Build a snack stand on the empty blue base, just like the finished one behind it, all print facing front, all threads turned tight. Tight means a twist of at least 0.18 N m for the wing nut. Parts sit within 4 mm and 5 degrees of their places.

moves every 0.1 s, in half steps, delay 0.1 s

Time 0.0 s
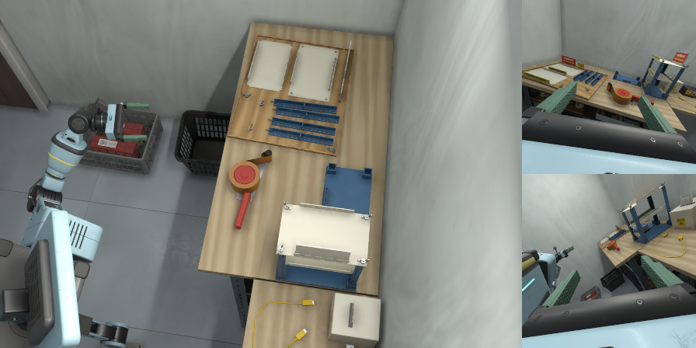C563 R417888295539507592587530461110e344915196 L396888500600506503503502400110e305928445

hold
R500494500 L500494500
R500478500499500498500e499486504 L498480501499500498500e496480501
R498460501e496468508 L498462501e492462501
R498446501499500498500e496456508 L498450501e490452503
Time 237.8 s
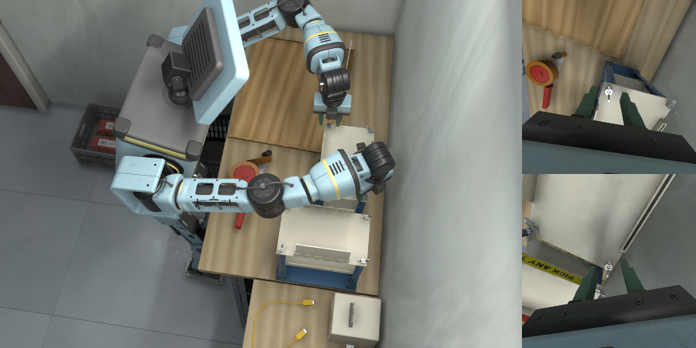C563 R570878429500600500583500555042e496836408 L544878492500600500600500494042e517824563

R499510498500500500460 L500514500500500500460
R500504500500500500460 L500504500500500500463
hold
hold
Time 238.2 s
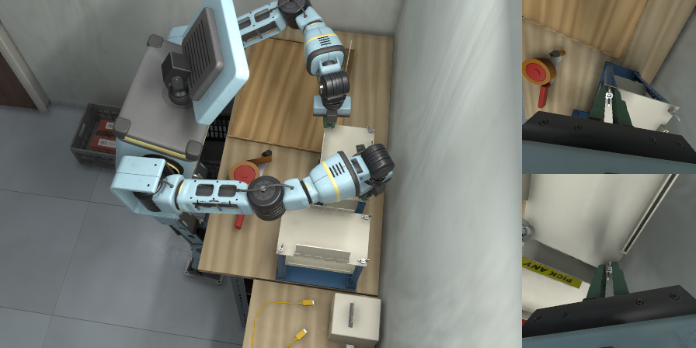C563 R569880428500600500584500555012e496837406 L544880492500600500600500495013e518825564

hold
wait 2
R501500502515546506500 L500500500500550500500e501502502
R501500502528590510500 L500500500500596500500
R501500502530602507500 L500500500500606500500
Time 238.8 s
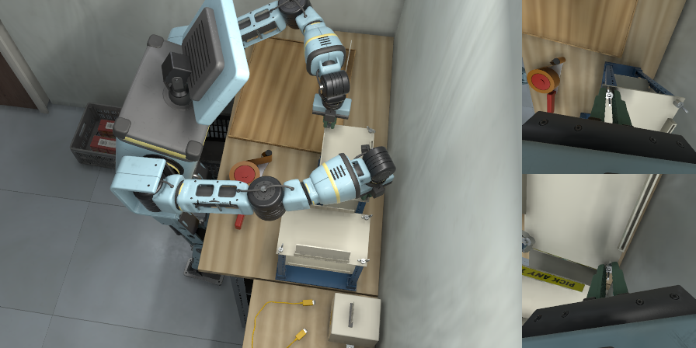C563 R569880428498600507594499534012e497838407 L544880492500600500596500471012e518825564

R501500502524596503500 L500500500502600499500
R498500501520594498500e474502416 L500500500501598497500
R498500501519592494500 L500500500499598498500
R498500501516592492500 L500500500500598500500
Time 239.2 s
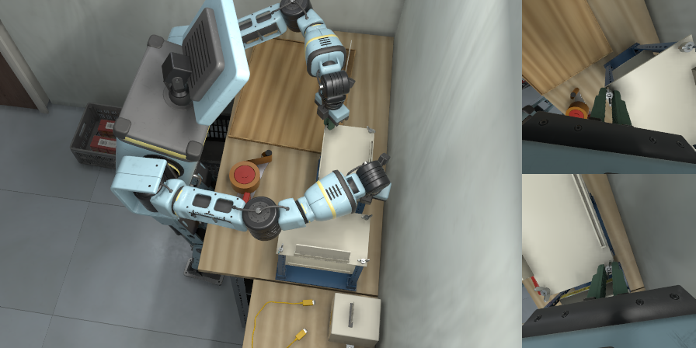C563 R570880429510597522593499464012e493839393 L544880492500600500550500413012e519829564

R500502500511594496500 L500500500502596499500
R500502500504594501500 L500500500501596497500e502506499
R500502500501594502500 L500500500500598500500
R498502501501596502500 L500500500500600500500
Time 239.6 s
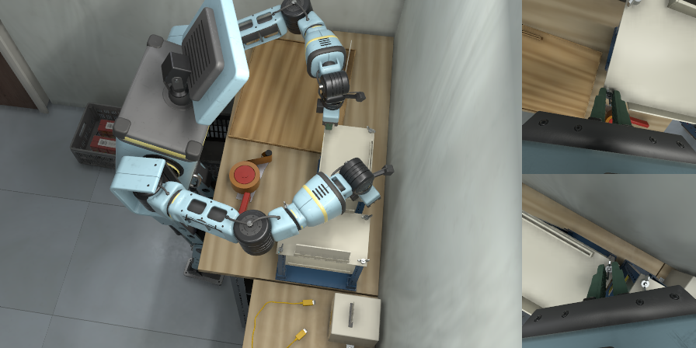C563 R570880428528595515548500412012e488838382 L544880492500600500480500402012e520832564

R498502501501600508500 L500500500500604500500
R498502501501606516500 L500500500502612499500
R498502501504612518500 L500500500501616497500
R499502503504614513500 L500500500499616498500e502506499
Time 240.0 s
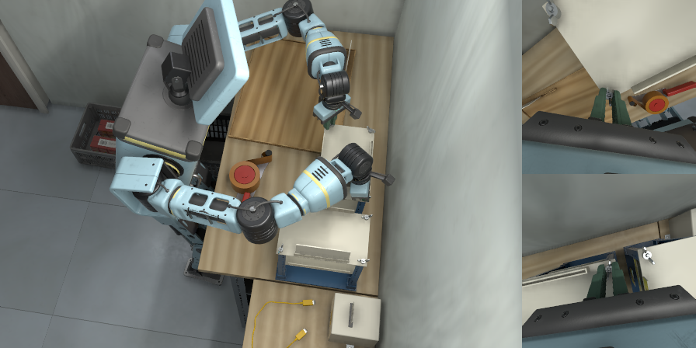C563 R570880428525597494474501403012e490833389 L544880492500600500415500447012e520835564

R499502503508612510500 L500500500500616500500
R499500503513612513500 L500500500502616499500
R499500503519612513500 L500500500501616497500
R499500504521612508500 L500500500501616497500
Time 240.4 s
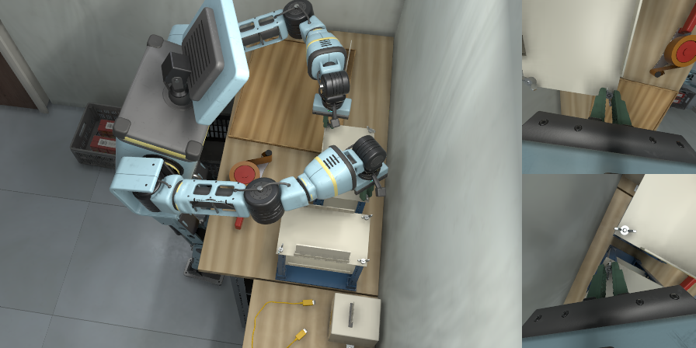C563 R569880428507599488411500455012e495833403 L544880492500600500405500530012e521837564

R499500504520612504500 L500500500502618499500
R499500504516612499500 L500500500502618499500e502506499
R501500504510612499500 L500500500502616499500
R501500504506612498500 L500500500502616499500
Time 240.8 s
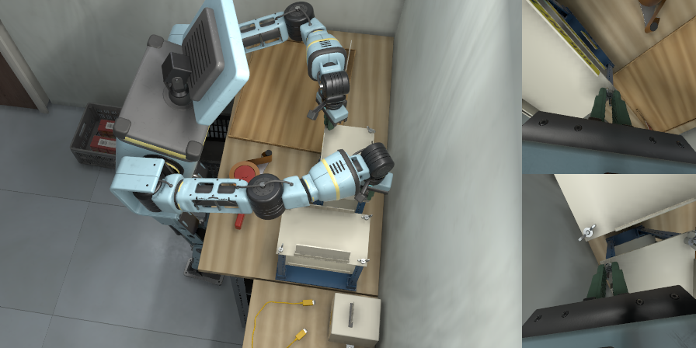C563 R569880428500600499407501536012e496835407 L544880492500600500462500592012e522840564

R501500504502586499500 L500500500500616500500
R501500504502542499500 L501500502500616500500
R501500504500488500526 L501500502501618497500e500504500
R501500504500432500500 L501500502501618497500
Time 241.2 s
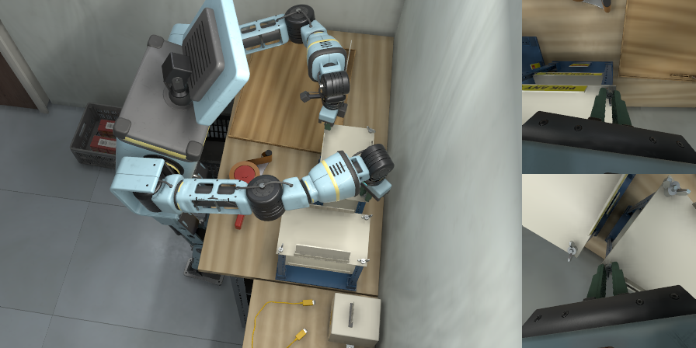C563 R569880428500600500434500575012e496835406 L544880492499600500546501589012e522842563

R501498504497398503500 L501500502502590499500
R500496500491390505500 L501500502502544499500
R500490500484390503500 L500500500500486500526
R500486500479388499500 L501500502500430500500
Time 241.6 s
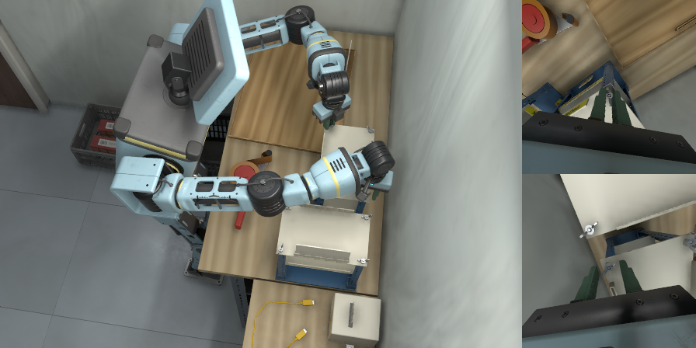C563 R569879429500600495401500512038e496835409 L544880492500600500583500556014e522843563

R499482498479388494504e488470470 L500500500500398500500
R499480498483390493500 L499496498500388500500
R499486498489390491500 L499490498498388501500e497484503
R500498500492390490500 L500488500498386501500e497480503
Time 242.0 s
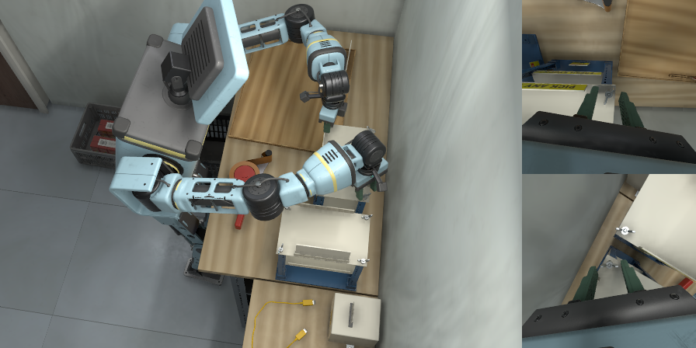C563 R569875429513598485425500434042e494830404 L544880492500600500524500597038e522842563

R502500499494390487500 L500482500498386501504e496478501
R500496500495388485500 L500480500498386501500e497478497
R498500501499392490500 L500486500499390503500e497480497
R501500502501398496500 L500494500499396503500e497488499
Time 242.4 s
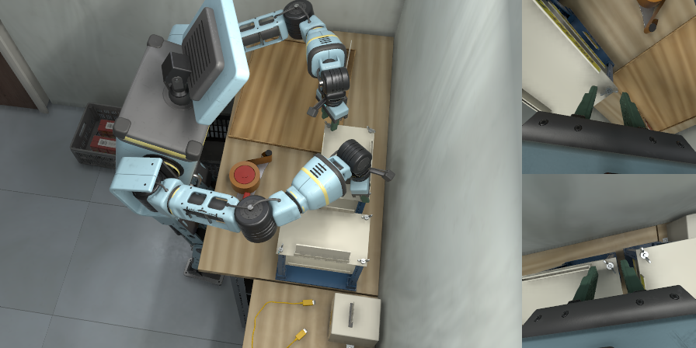C563 R569875428530595499498500400042e489830388 L544876492500600500443500582042e521837563

R503500501501402497500 L502498499500400500500
R503500501502406499500 L501500502500402500500
R500502500500408500500 L500502500498404501500
R499500503494408502500 L500500500498406501500
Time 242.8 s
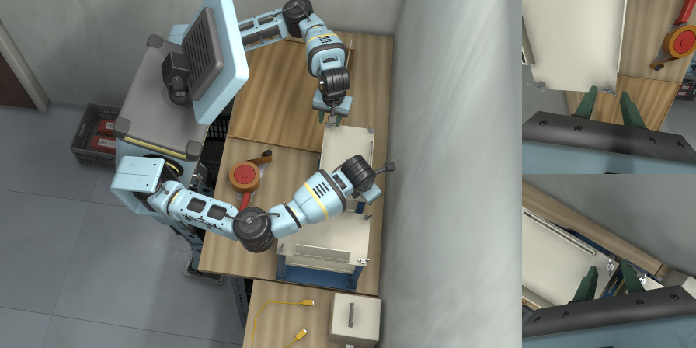C563 R570875429523595520564500423042e488836383 L544876492500600500402500521042e521835563

R501498502487410506500 L500500500500410500500e496484501
R501500502484410508500 L501500502500410500500
R498500501480408504500 L501500502498408501500
R500498500479406501500 L500498500498404501500
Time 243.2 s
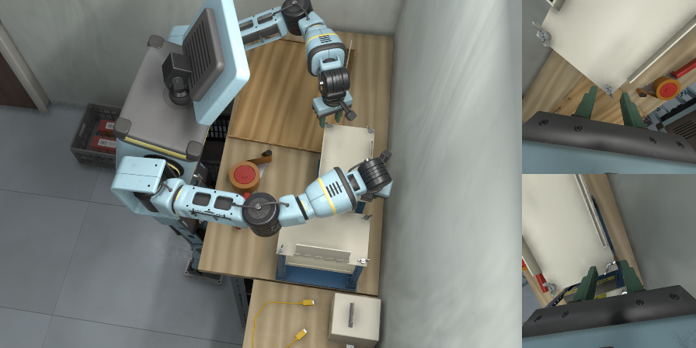C563 R570875429504598521598500480042e494837395 L544876492500600500411500455042e520832563

R500508500478400497500 L500500500498398501500
R499518498479392492500 L500500500498392501500e494482500
R501522496482390491500 L500500500498388501500
R501520497486394490500 L499498498500386500500
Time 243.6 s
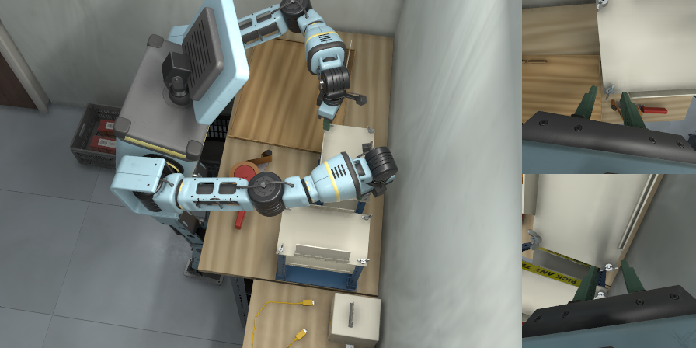C563 R569877429497600505584499554042e497837409 L544876492500600500468500405042e519830564

R500518500492430494500 L500504500501386502500
R500504500 L500500500498386501500e494480500
R500498500500496500500 L500508500498386501500
L500516500498386501500
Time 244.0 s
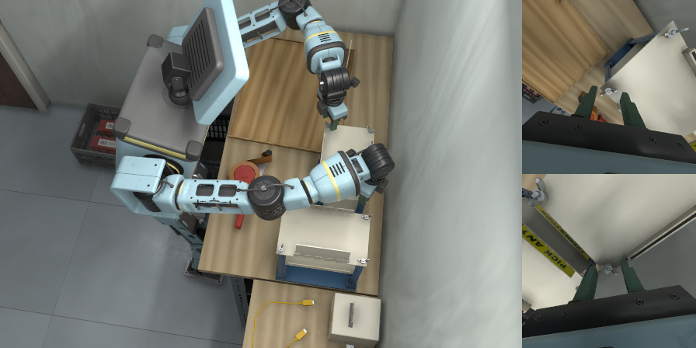C563 R569880428500600500556500583042e496837407 L544876492500600500550500414042e518826564

L500520500498388501500
R500500500502500499460 L500520500498394501460
R500502500502500499460 L500514500501428502460
R500500500500500500466 L500504500501472502460
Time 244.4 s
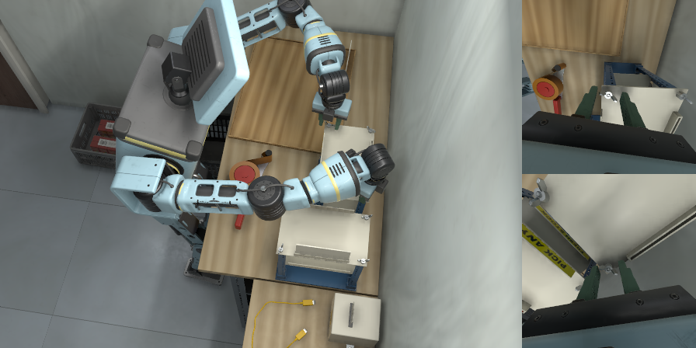C563 R569880428500600500555500583029e496837407 L544880492500600500597500475034e517825564

L500502500
hold
hold
hold
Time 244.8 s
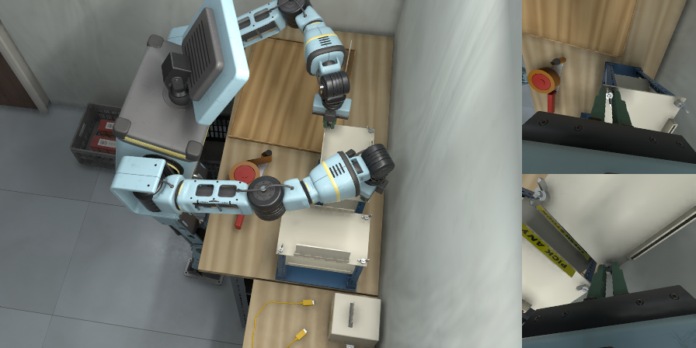C563 R569880428500600500555500583012e496837406 L544880492500600500598500481012e517824563

hold
R501500502503546503500 L500502500499548498500e500500500
R501500502509594508500 L500502500499594498500
R501500502516612510500 L501502502502612499500
R501500502521608508500 L501502502502610499500
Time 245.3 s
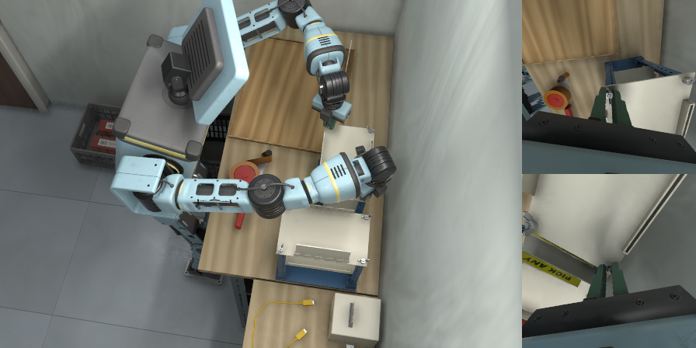C563 R569880428497600505586500551012e497838408 L544880492500600500580500440012e518825564

R501500502523604505500 L501502502501606497500
R501502502521600501500 L501502502501602497500
R501502502520596498500 L501502502502600499500
R501502502521594493500e468500414 L502502499502596499500e504508499
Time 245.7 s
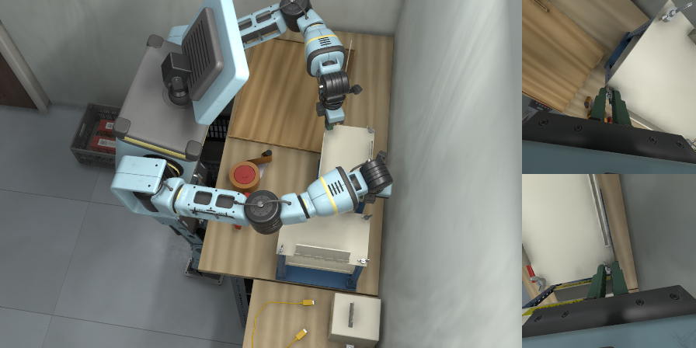C563 R569880428505598520597499477012e495839397 L544881492500600500514500401012e519829564

R501502502516594492500 L503502501502594499500
R501502502509594495500 L501502502501594497500
R501502502502592499500 L501502502499594498500
R501502502501594502500 L501502502500596500500
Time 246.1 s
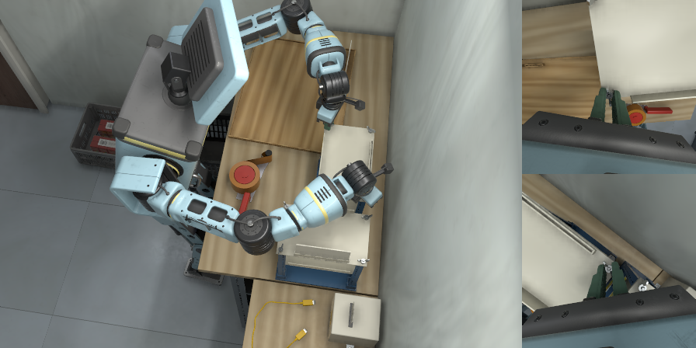C563 R570880428525595519560500420012e489838383 L544881492500600500447500415012e520832564

R501502502501596502500 L501502502502598499500
R500504500501600508500 L503502501501602497500
R500504500501608516500 L503502501501608497500e502506499
R500502500502612518500 L503502501502612499500
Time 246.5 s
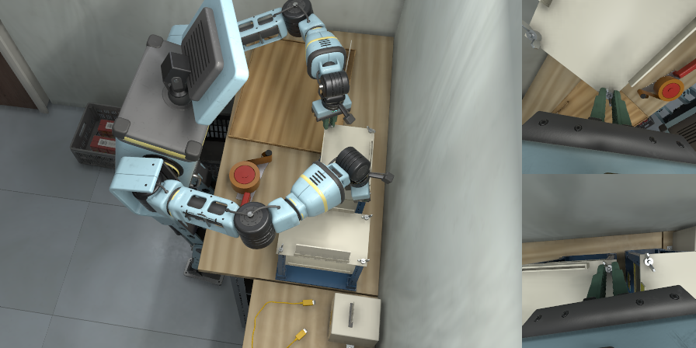C563 R570880428528596499491501400012e489833386 L544881492500600500403500475012e520835564

R501502502502612512500 L501502502502612499500
R501502502508612510500 L501502502501614497500
R501502502514612512500 L503502501501614497500
R499502503521612512500 L503502501502614499500
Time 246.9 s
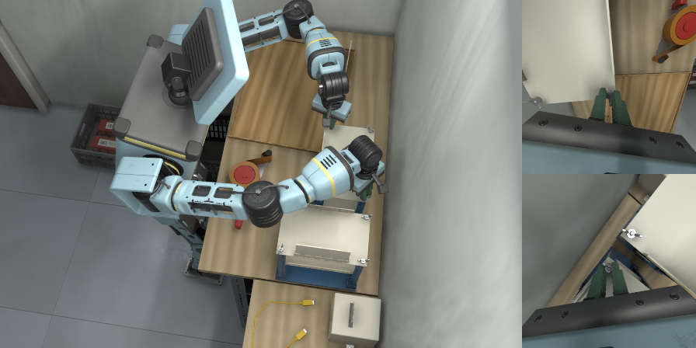C563 R570880428512598487421501439012e494832400 L544881492500600500417500555012e521837564

R499502503521612508500 L502502499502614499500e502506499
R501500504520612504500 L502502499501614497500
R501500504515612501500 L502502499501614497500
R501500504508612499500 L502502499502614499500
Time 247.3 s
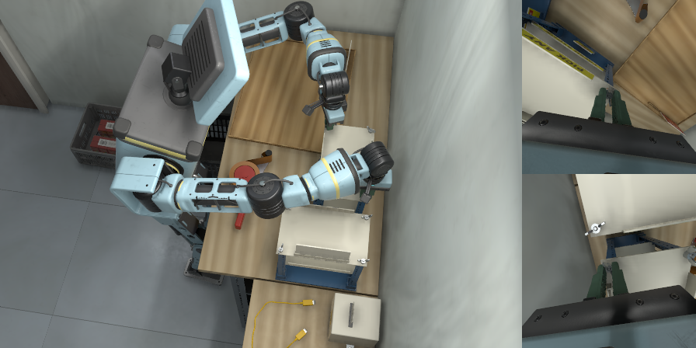C563 R569880428500600498402500519012e496835407 L544881492500600500487500599012e522839564

R501500504504612499500 L500502500502612499500
R501500504502582499500 L500502500499612498500e500506500
R501500504502538499526 L502502499500614500500
R501500504502480499500 L502502499500586500500
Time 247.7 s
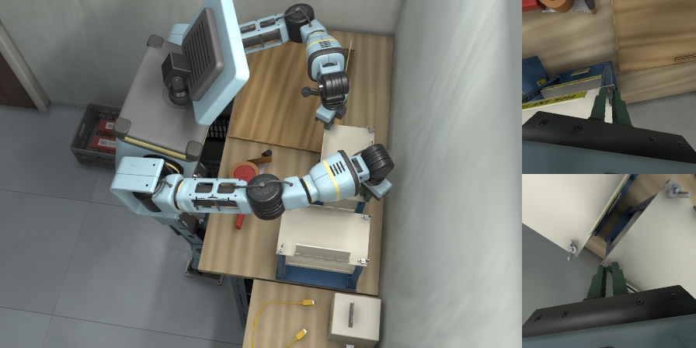C563 R569880428500600500435500576012e496835406 L544881492500600500565500576012e522841564

R500502500500426500500 L500502500500538500526
R501498497494396502500 L501502502500480500500
R501496497489388504500 L501502502500426500500
R500490500482386502500 L500498500500396500500e498486501
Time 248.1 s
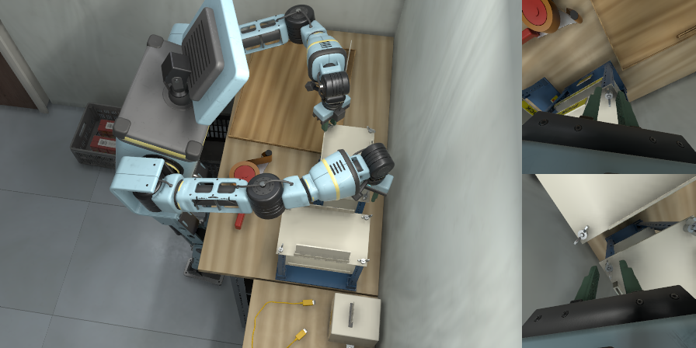C563 R570880428500600498404501529038e496835407 L544881492499600500574501568034e522842563

R498484501479388499504 L500494500500388500500
R499482498479388494500 L500490500500386500500
R501482497483386493500 L499484498498386501504
R501494497489386491500e480482439 L499482498498386501500e496478499
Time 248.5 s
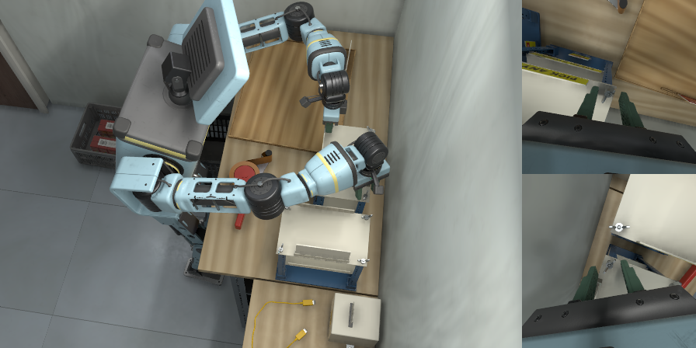C563 R569877428510598485415501448042e495832405 L544879492500600500499500600038e522840563

R500508500492386490500 L500482500498386501500e496476499
R498520501495390491500 L500492500498388501500e496482501
R501524502499390496500 L502508499498390501500
R501516502501416497500 L502518499500390500500
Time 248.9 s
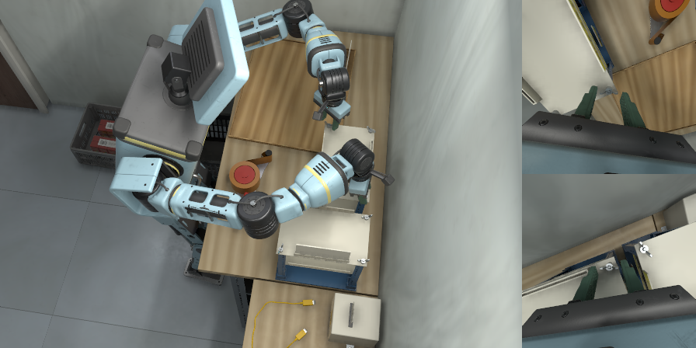C563 R569879429525597495482500402042e491831392 L544877492500600500425500566042e521836564

R500508500502460499500 L500522500499388503500
R501502502500490500460 L498518501498412501460
R501500502500500500460 L501508502500456500460
R500500500500500500460 L501502502500490500460
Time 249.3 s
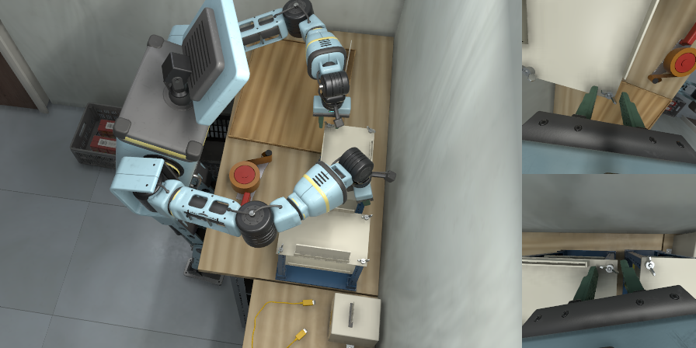C563 R570880429526597503511500401034e490834387 L544881492500600500400500502033e521836564

L500500500500500500500
hold
hold
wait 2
R501500502500544500500 L500502500500548500500
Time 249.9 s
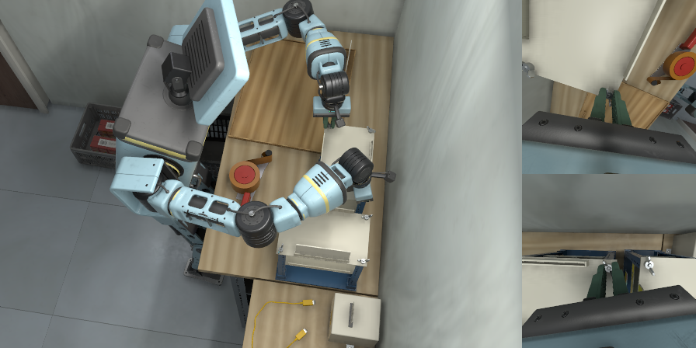C563 R570880428526597503511500401012e490834387 L544881492500600500400500501012e521836564

R501500502501586502500 L500502500500596500500e501504497
R501500502502600506500 L501502502502616499500
R501500502504602511500 L501502502502616499500
R501500502511602515500 L501502502502616499500
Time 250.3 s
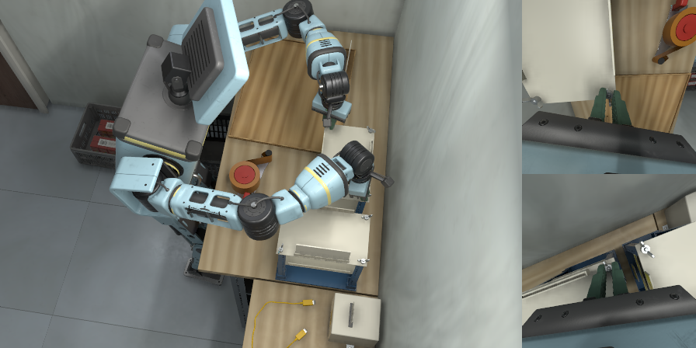C563 R569880428523597491462501407012e491832393 L544881492500600500416500555012e521837564

R501500502516604516500 L501502502501616497500
R501500502519604513500 L503502501501616497500
R501500502520602508500 L503502501502616499500e502506499
R501500502518602503500 L500502500502616499500
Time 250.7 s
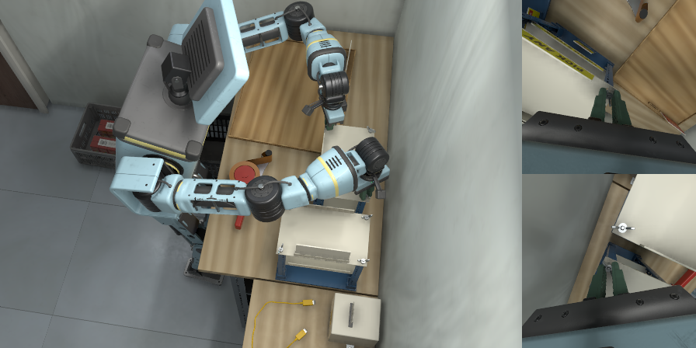C563 R569880428504600491408500460012e495834406 L544881492500600500487500599012e522840564

R501500502513602500500 L500502500501616497500
R500500500506602500500 L502502499501616497500
R500500500503594501500 L502502499502608499500
R501500502501560502500 L500502500500568500500
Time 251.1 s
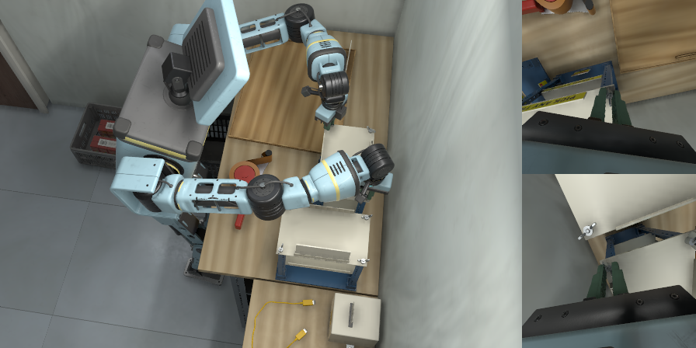C563 R569880428500600500406500534012e496835406 L544881492500600500567500574012e522842563

R499500503500514500526 L500502500500518500526
R498500501498456501500 L500502500500458500500e498490501
R500500500492410502500 L502500499500410500500
R500496500484390503500 L501496502498390501500
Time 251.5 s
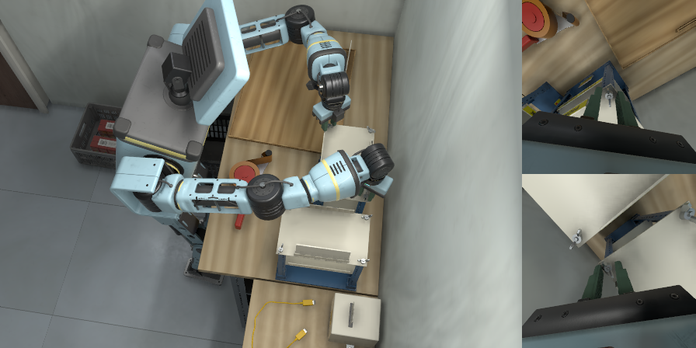C563 R569880429500600499411500545030e496835407 L544881492500600500578500562033e522842563

R500494500479386501500 L501494502498386501500
R500488500477386495500 L500488500500386500500
R499484498478386490504 L499482498500386500504e496476499
R499482496484388489500e478472440 L499482498498386501500e494474500
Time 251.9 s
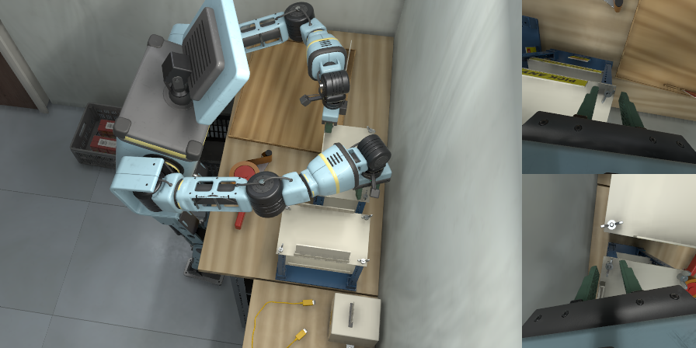C563 R570879429506599487407501464038e495833406 L545880492500600500506500600038e522840563

R499484498490388489500e474480435 L500484500498386501500e497480503
R502498499494388489500 L500498500498388501500e497490503
R501518502496388489500 L500514500499388503500
R501518502499394492500 L502518499498392501500
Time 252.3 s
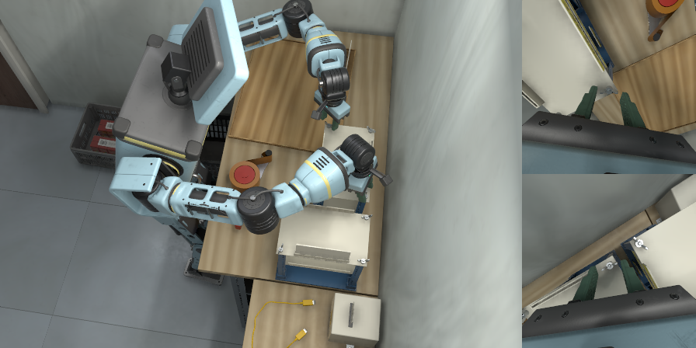C563 R569876428526596491465500406042e490830392 L544877492500600500429500571042e521836564

R500520500501400496460 L500520500500400500460
R501514502499430498460 L500516500500430500460e498492501
R500506500500470500460 L500506500500470500465e498494501
hold
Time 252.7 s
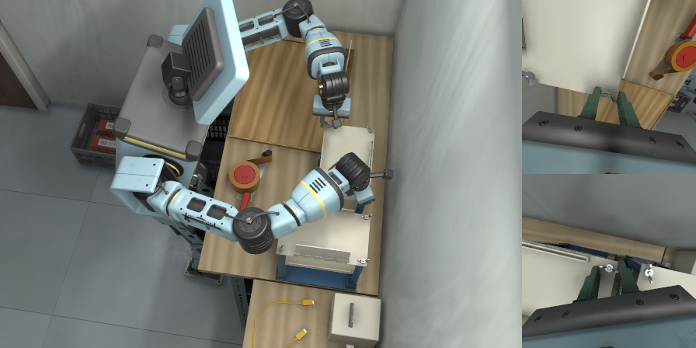C563 R570880428530595510533500406029e488835382 L544881491500600500400500509022e521835564

hold
hold
hold
hold
R501502504500540500500 L501500502500542500500
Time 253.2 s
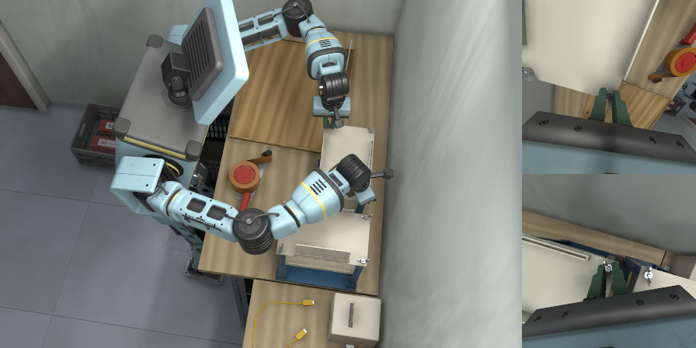C563 R569880428529595511536500407012e488836382 L544881491500600500400500506012e521835564

R501502502501582502500 L501500502500582500500
R501502502501602508500 L501500502500602500500
R501502502503610516500 L501500502502608499500
R501502502507614521500 L503500501501612497500e502506499
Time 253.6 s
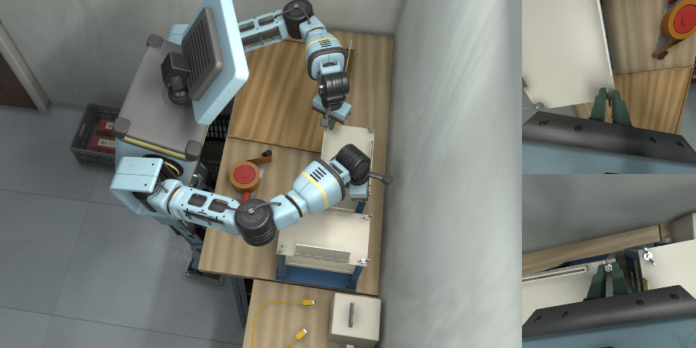C563 R570880428527596495478501402012e489833387 L544881491499600500421500561012e521837564

R501500502510616518500 L503500501501614497500
R501500502515616514500 L503500501501614497500
R501500502519616513500 L503500501501614497500
R501500502521614508500 L503500501501614497500
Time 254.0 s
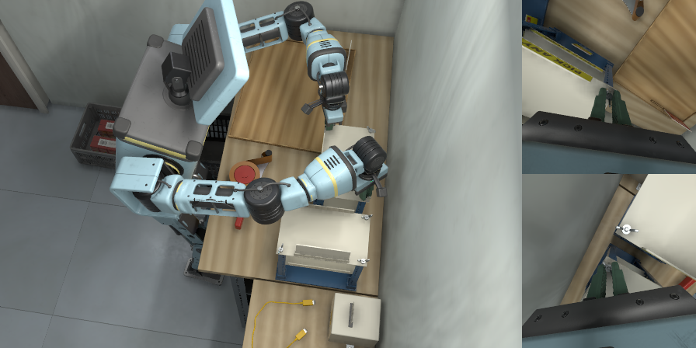C563 R569880428506599490412501452012e495833403 L544881492500600500493500600012e522839564

R501500502520614502500 L502500499499614498500e500504500
R500500500513614500500 L502502499502614499500
R500500500506612500500 L502502499501612497500
R498500501503580501500 L502502499499580498500
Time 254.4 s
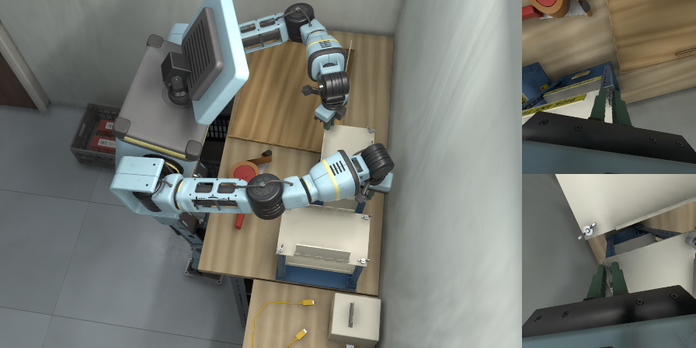C563 R570880428500600500406500535012e496835407 L544881492500600500570500571012e522841564

R498500501501532502526 L502502499500534500526
R498500501498474501500 L501502497500474500500
R500500500494422502500 L501500497500420500500
R501498497486394502500 L500496500500394500500e498486501
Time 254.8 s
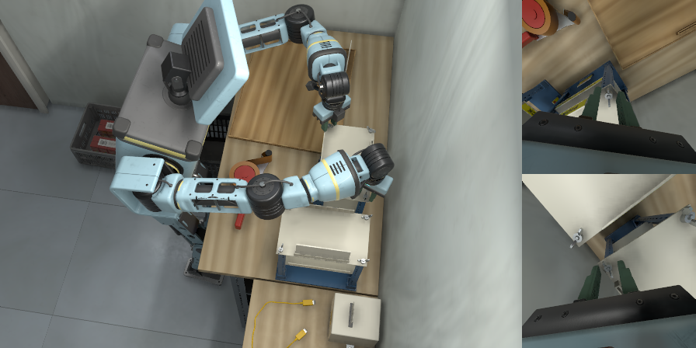C563 R569880429500600499409501542038e496835407 L544881492500600500576500565036e522842563

R500496500480386502500 L500494500498388501500
R498490501478386497500 L498490501498386501500
R500484500479388492504e484470459 L498484501498386501504
R501482497482388489500 L499482498500386500500e496476499
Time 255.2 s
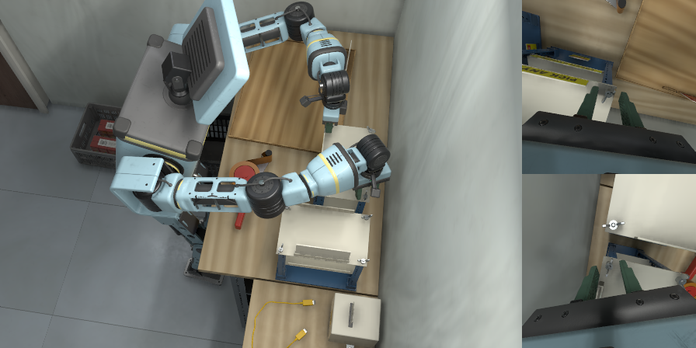C563 R569879429507599486408501460038e496833407 L544880492500600500502500600038e522840564

R499484498488386489500 L500482500500386500500e495474497
R500492500492386488500 L500494500498386501500e496480499
R500508500496388487500 L502510499498386501500
R501522502499392490500 L500520500499392503500
